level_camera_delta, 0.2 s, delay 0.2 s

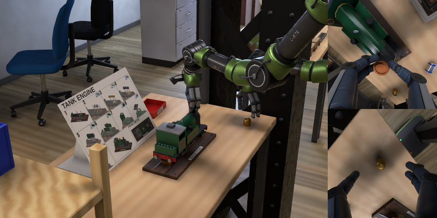R 343 837 1769, 6 99 -12, 39 -13 -91, 104, tips 0 -61 145, 12 59 147, -12 59 147. L 98 748 1623, 4 99 -15, -23 15 96, 20, tips 0 21 145, 12 -16 146, -12 -17 146. Base. Camera 1756, -1 42 91, 100 2 0

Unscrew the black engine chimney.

R500500500500500500501t500500500i500500500m500500500 L502501500502615499507t500503500i500497500m500495500 B500500500
